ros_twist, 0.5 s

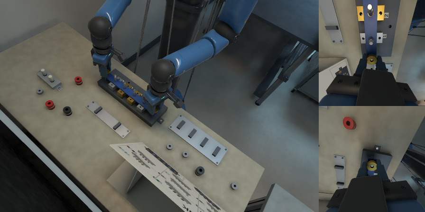R 292 -177 884, 0 0 -100, -99 -14 0, 29. L 360 91 884, 0 0 -100, -90 44 0, 29. Base. Camera 787 203 1588, -53 -12 -84, -41 90 13

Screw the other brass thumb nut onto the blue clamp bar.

right_twist: {linear: {x: 0.001, y: 0.001, z: 0.002}, angular: {x: -0.01, y: 0.00, z: -2.21}}
right_gripper: {position: 0.019}
left_twist: {linear: {x: -0.001, y: -0.001, z: -0.001}, angular: {x: 0.00, y: 0.00, z: -2.21}}
left_gripper: {position: 0.019}
cmd_vel: {linear: {x: 0.000, y: 0.000}, angular: {z: 0.000}}
